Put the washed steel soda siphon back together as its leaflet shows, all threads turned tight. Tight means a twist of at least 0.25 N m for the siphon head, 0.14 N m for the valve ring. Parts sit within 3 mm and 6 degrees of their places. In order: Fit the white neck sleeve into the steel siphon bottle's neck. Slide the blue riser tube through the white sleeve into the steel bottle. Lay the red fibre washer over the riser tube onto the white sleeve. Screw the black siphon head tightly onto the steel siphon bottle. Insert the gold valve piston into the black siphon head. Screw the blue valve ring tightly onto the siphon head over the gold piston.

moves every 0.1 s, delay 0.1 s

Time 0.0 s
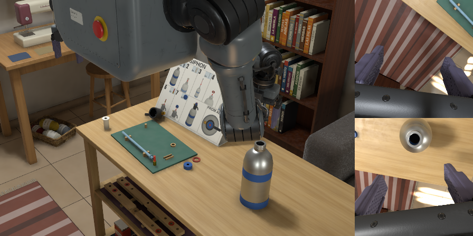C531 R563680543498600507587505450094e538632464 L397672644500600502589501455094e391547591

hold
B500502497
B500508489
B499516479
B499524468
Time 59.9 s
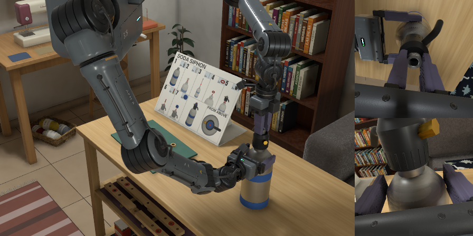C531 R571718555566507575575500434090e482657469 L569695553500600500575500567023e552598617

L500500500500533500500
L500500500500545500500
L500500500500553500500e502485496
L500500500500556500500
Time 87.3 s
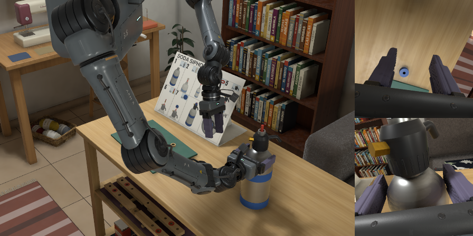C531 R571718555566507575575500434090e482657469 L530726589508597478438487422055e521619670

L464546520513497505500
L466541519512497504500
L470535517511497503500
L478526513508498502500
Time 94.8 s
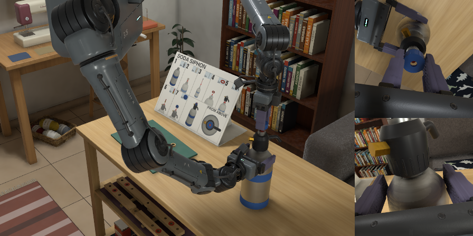C531 R571718555566507575575500434090e482657470 L569691553500600501546499589033e553591617

L500511500
L500507501
hold
hold
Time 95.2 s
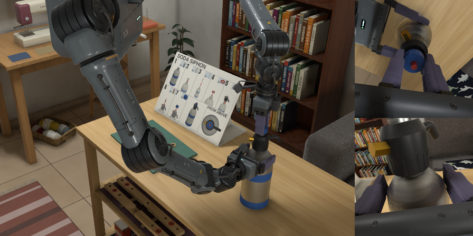C531 R571718555566507575575500434090e482657470 L569695553500600500547500588033e553594616

L500502500500517500500
L500502500500534500500
L500502500500546500500e502488493
L500502500500553500500
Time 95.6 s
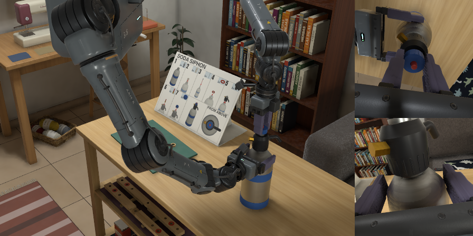C531 R571718555566507575575500434090e482657469 L569695553500600500580500560033e553590615

L500502500500556500500e501485492
L499502500500556500500
L499502500500556500500e501484491
L499502500500556500500
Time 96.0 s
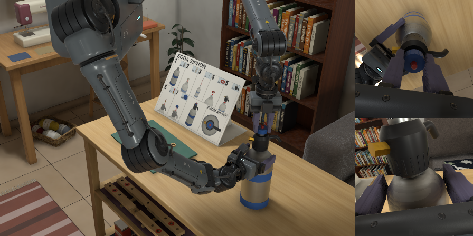C531 R571718555566507575575500434090e482657470 L569695553500600500598500481033e553584612

L499502500500557500500
L499502500501557500500e500491493
L498502500501556500500e500496496
L498502500500556500500e500497498
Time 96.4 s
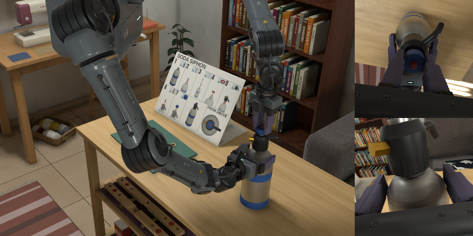C531 R571718555566507575575500434090e482657470 L570695553501600500550500414033e553579609

Re499501499 L498502500501556500500e500500498
L498502500501556500500e500499498
L498502501501556501500e500501499
L498502501501557501500e500503499
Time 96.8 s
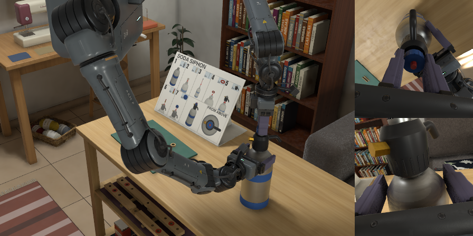C531 R571718555566507575575500434090e481658469 L570695552501600500479500402033e553579608

L498502501501557501500e500503499
L498502502501556500500e500500499
L498502502501556500500e500500499
L499502502501556500500e500501499
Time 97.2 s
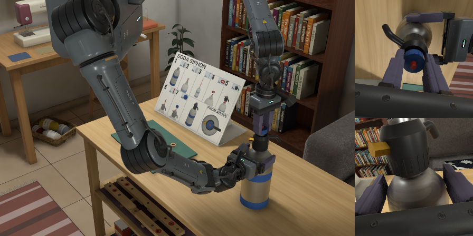C531 R571718555566507575575500434090e481658469 L569695552500600499408500461033e553579609

L499502502501556500500e500499498
L499502502501556500500e500500498
L499502502501556500500e500501499
L499502502501555500500e500501499
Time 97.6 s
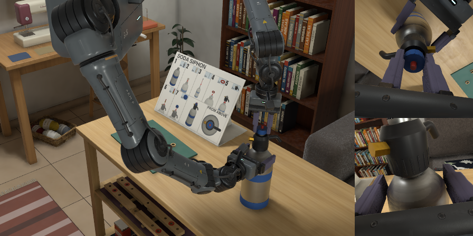C531 R571718555566507575575500434090e481657470 L569695552500600499410500543033e553579608

L500502502501550499500
L500502502501541499517
L500502502501525500500
L500502502501511500500
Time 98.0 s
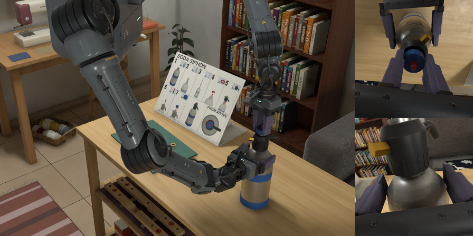C531 R571718555566507575575500434090e481658469 L569695552500600500448500585033e553577607

hold
hold
hold
hold
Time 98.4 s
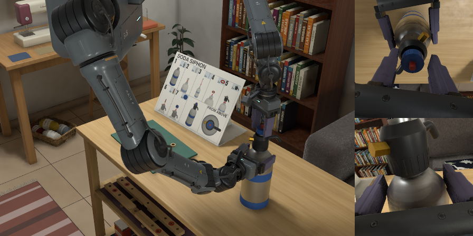C531 R571718555566507575575500434090e481658469 L569696553500600501452499588050e553576606

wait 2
L500500499500484500500
L500500499500466499500
L500500500500454499500
L500500501499448500500
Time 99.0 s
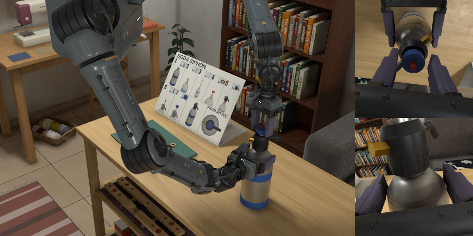C531 R571718555566507575575500434090e481658469 L569696553500600501426500567050e553580608

L500500500499445500500
L500501500500445500500
L500501499500445500500
L500500500500444500500
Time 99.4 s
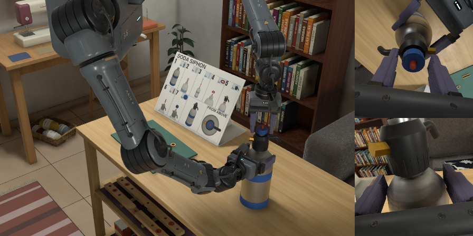C531 R571718555566507575575500434090e481658469 L569696553500600500401500490050e553588613

L500500500500445500500e499511506
L500500500500445500500
L500500500500445500500
L499501500500444500500
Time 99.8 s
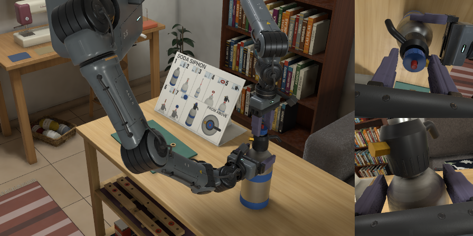C531 R571718555566507575575500434090e481658469 L569695553500600500442500419050e553594616

L500501500501444499500
L500500500501445500500
L500500500500445500500e498510503
L499500500500445500500e500500500
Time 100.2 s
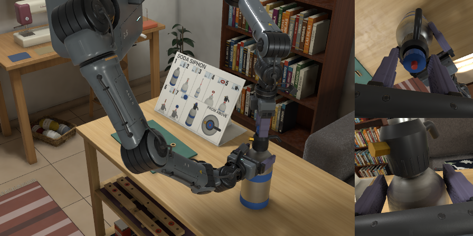C531 R571718555566507575575500434090e481658469 L569696553500600500522500403050e552600618

L499500499500445499500
L500500499500445499500e500500500
L500501500500444500500e501496498
L500500500500444500500e501496498
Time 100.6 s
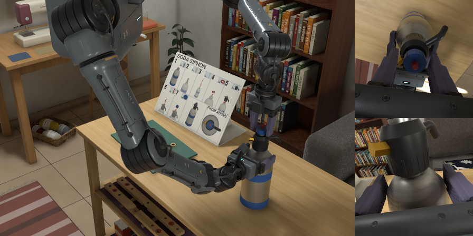C531 R571718555566507575575500434090e481658469 L569696553500600501582500443050e552600618

L500500500500445500500e500499500
L500500500500446500500e499501502
L500500500500451500500
L500500500500460500479e500498501
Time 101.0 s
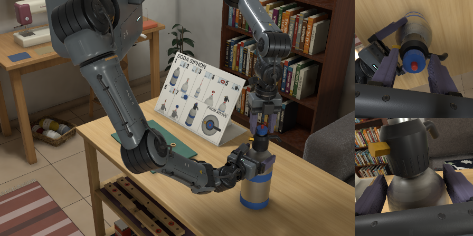C531 R571718555566507575575500434090e481657470 L569696553500600501597500523050e552599617

L500500500500477500500
hold
L499500500500499500500
hold
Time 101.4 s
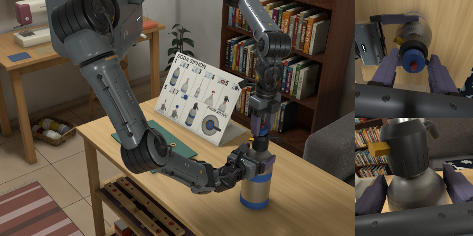C531 R571718555566507575575500434090e481657469 L569696553500600501582500558044e552599617

hold
L500500500500503500500
L500500500500517500493e501493499
L500500500500533500504
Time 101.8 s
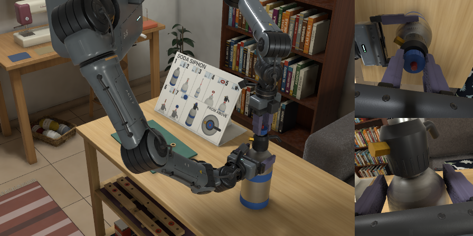C531 R571718555566507575575500434090e481657470 L569696553500600501582500557033e552599617

L500500500500545500500
L499500500500552500500e502486496
L499500500500554500500
L499500500500555501500
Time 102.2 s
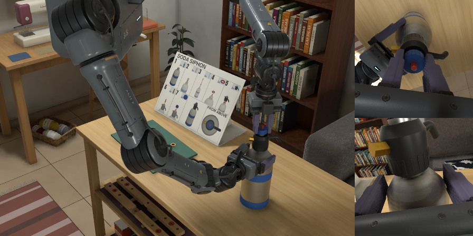C531 R571718555566507575575500434090e481658469 L569696553501600500599499486033e553592615

L499500500500555501500e502484491
L499500500500555500500
L498500500500555500500
L498500500501555501500
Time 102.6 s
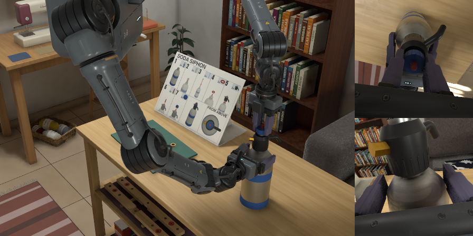C531 R571718555566507575575500434090e481658469 L569696553501600500556499417033e553586612

L499501500501555501500e500482487
L499501501501555501500
L498500501501555500500e500491495
L498500501501555500500e500499499
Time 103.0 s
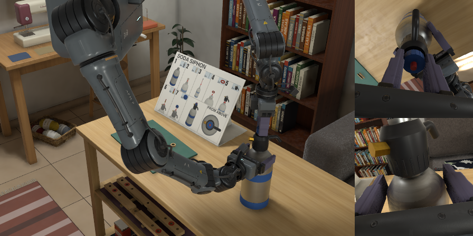C531 R571718555566507575575500434090e481658469 L570696552500600500486500401033e553580609

L499500501501555500500e500499499
L499501501501555501500e500499498
L499500501501555500500e500500499
L499501501501555500500e500498498
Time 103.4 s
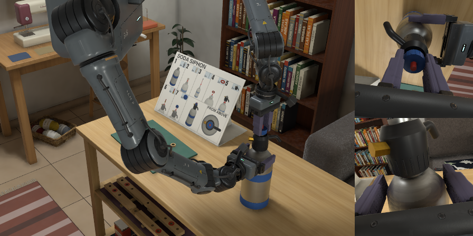C531 R571718555566507575575500434090e481658469 L569696552500600500412500453033e553579608

L499501501501555500500e500499498
L500501501501555500500e500504500
L500500501500555500500e500503502
L500500501500554500500e500501501
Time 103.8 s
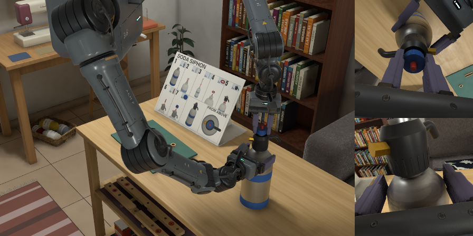C531 R571718555566507575575500434090e481657469 L569696552500600500403500525033e553579608

L500500501500548500500
L500500501500540500517
L500500501500525500500
L500500501501511500500
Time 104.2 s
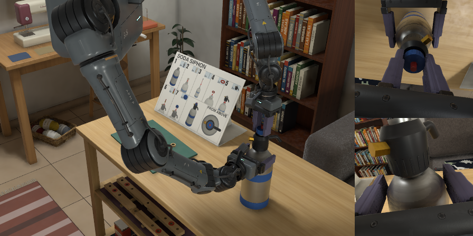C531 R571718555566507575575500434090e482657470 L569696552500600500444500583033e553578607

hold
hold
hold
hold
hold
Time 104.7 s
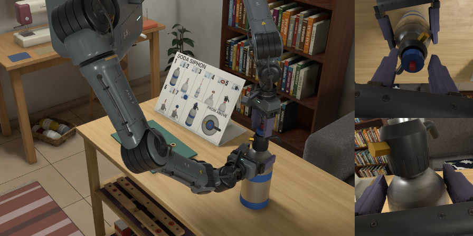C531 R571718555566507575575500434090e481657470 L569696553500600501452499588050e553577606

L500500500499483500500
L500500500499465500500
L500501500500454500500
L500500499500448500500
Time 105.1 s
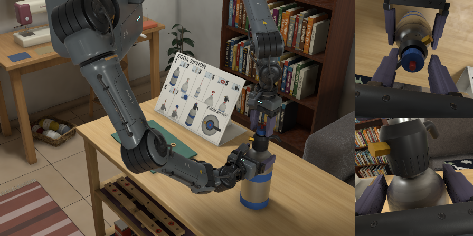C531 R571718555566507575575500434090e481657470 L569696553500600500425500566050e553579608

L499500500500446500500
L500501500500445500500
L500501500500445500500
L500500500500445499500
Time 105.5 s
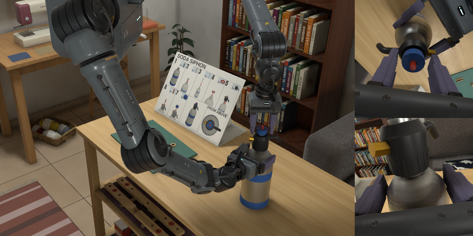C531 R571718555566507575575500434090e481657470 L569696553500600500402500479050e553588614

L500500500501445499500
L500500500500445500500
L499500499500444500500
L500500500500444500500e498512505
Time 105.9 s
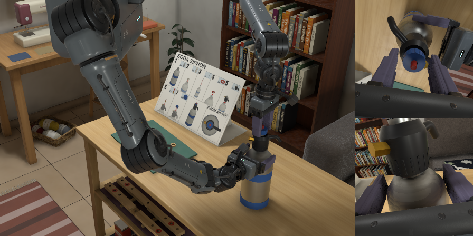C531 R571718555566507575575500434090e481657470 L569696553500600500451500413050e552595616

L500500500500445500500
L500501500500445500500
L500501500500445500500e499505501
L499500500500445500500e500500500
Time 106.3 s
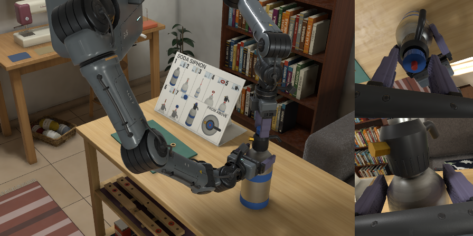C531 R571718555566507575575500434090e481658469 L569696553500600500522500402050e552600618

L500499500500445499500e501498498
L500500500500445500500e500501500
L500500499500445500500e500500499
L499500500500444500500e500501500
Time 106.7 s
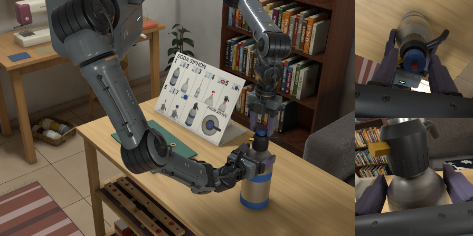C531 R571718555566507575575500434090e481658469 L569696553500600500588500452050e552599618

L499500500500444500500e500499500
L500500500500446500500e500500499
L501500499500452500500e500501499
L500500500500460500478e500499501
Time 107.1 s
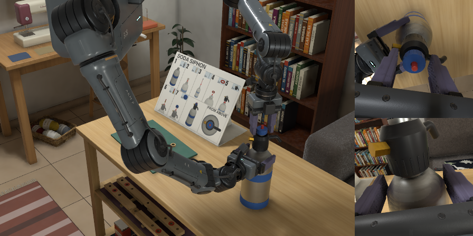C531 R571718555566507575575500434090e481657470 L569696553500600500595500532050e552599618

L499500500500477500500
L500500500
L500500500500499500500
L500500500
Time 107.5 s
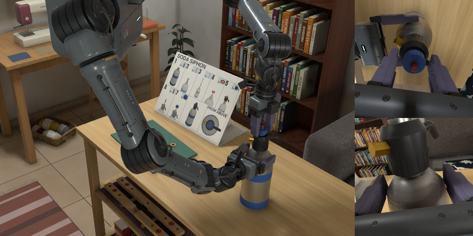C531 R571718555566507575575500434090e481658469 L569696553500600500582500558050e552599618

hold
hold
hold
hold
hold
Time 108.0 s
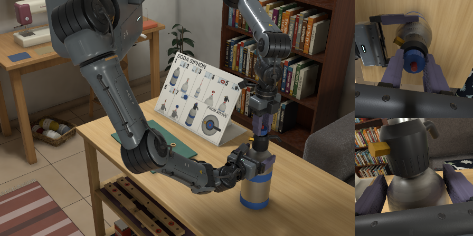C531 R571718555566507575575500434090e481658469 L569696553500600500582500558033e552600618

L500500500500503500493
L500500500500517500500
L500500500500533500504e502490497
L499500500500544500500
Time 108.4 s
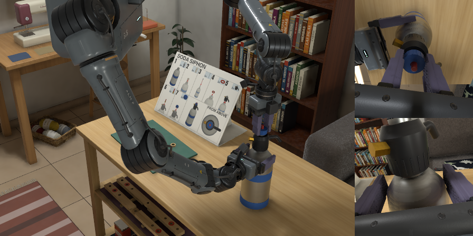C531 R571718555566507575575500434090e481658469 L569696553500600500594500535033e552597617

L499500500500551500500
L499500500500554500500e502484495
L499500500500555500500
L499500500501555501500
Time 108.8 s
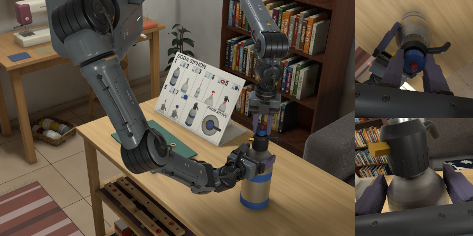C531 R571718555566507575575500434090e481658469 L569696553501600500594499466033e553593616

L499500500501555500500
L498500500500556500500e502484491
L498500500500556501500
L498500500501555501500
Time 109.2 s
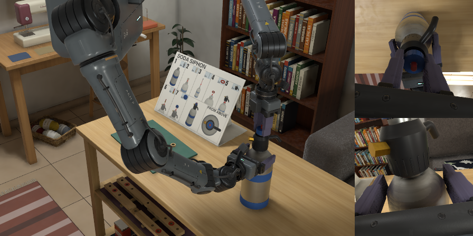C531 R571718555566507575575500434090e481657469 L570696553501600500537500407033e553587613

L498500500501555501500e500483489
L498500501501555501500e499489490
L498500501501555500500
L499500501501555500500e500497498
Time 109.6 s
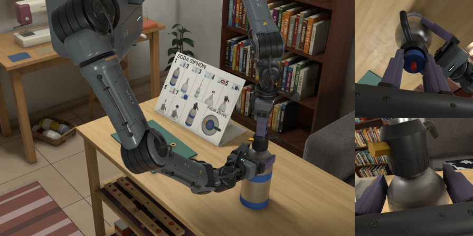C531 R571718555566507575575500434090e481657470 L569696552501600500447500415033e553579608

L499500501501555501500e500503500
L499500501501555500500e500502500
L499500501501555500500e500500499
L499500501501555500500e500500499
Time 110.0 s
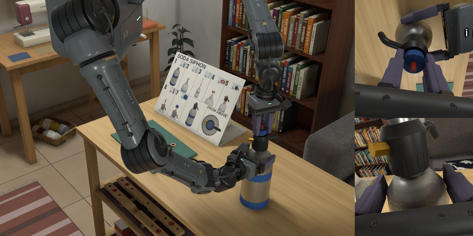C531 R571718555566507575575500434090e481657469 L569696552500600500401500483033e553580608

L499500501500555500500e500500501
L500500502500555500500e500499501
L500500501501553500500
L500500501501548500500
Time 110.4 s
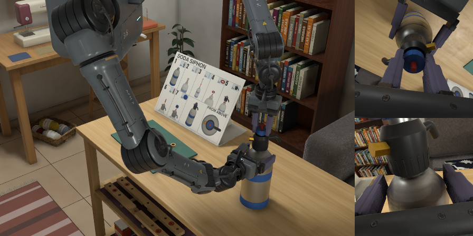C531 R571718555566507575575500434090e482657469 L569696552500600500421500561033e553579607

L500500501500540500517
L500500501500525500500
L500500501501511500500
L500500501
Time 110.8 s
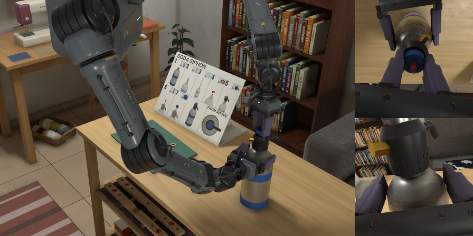C531 R571718555566507575575500434090e482657469 L569696552500600500451500587038e552576605

hold
hold
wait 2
L500500500500483500500
L500500500500466500500
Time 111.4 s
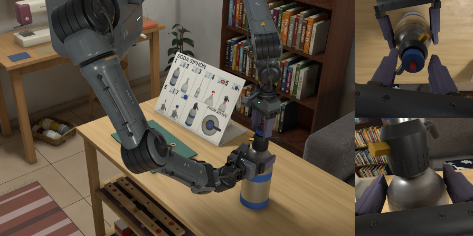C531 R571718555566507575575500434090e482657469 L569696553500600501449499586050e553576605

L500500500500455500500
L500500499500449499500
L500500500500447499500
L499501500499447500500
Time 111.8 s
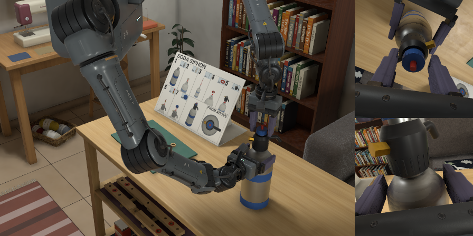C531 R571718555566507575575500434090e482657469 L569696553500600501405500532050e553583610

L500501500499446500500
L500500500500446500500
L500500500500446500500
L500500500500446500500
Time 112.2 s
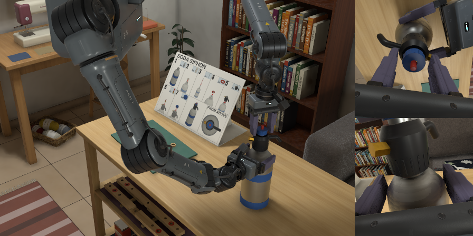C531 R571718555566507575575500434090e482657469 L569696553500600500412500453050e553590614

L500500500500446500500
L499500499500446500500e499512502
L500501500501447500500
L500500500500447500500
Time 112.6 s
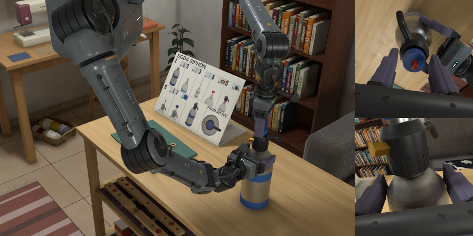C531 R571718555566507575575500434090e482657469 L569696553500600500465500406050e552595616

L500500500500446499500
L500500500500446499500e498510503
L499501499500446500500e500501499
L499500500500446500500e500499500
